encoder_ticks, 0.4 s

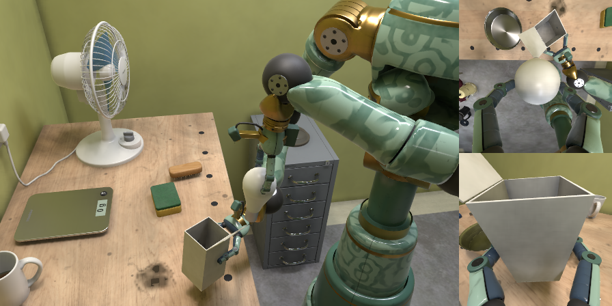R joints -11 31 -24 100 108 36 8, 389 -237 120, 97 -17 -15, -16 -98 8, 56, tips 0 -34 96, 0 33 97. L joints 79 -6 -71 82 -111 101 -55, 361 -145 322, 11 -12 -99, -74 -67 -1, 46, tips 0 31 96, 0 -26 96. Torso joints 523. Camera 788 104 717, -66 -48 -57, -59 81 0
1929,2405,1780,3184,3276,2456,2139,56,0,-34,96,0,33,97,2951,1975,1242,2985,781,3195,1421,46,0,31,96,0,-26,96,523

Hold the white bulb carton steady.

1924,2360,1713,3186,3174,2455,2149,41,0,-21,96,0,14,95,2963,1979,1210,2973,801,3162,1425,31,0,18,95,0,-7,92,523
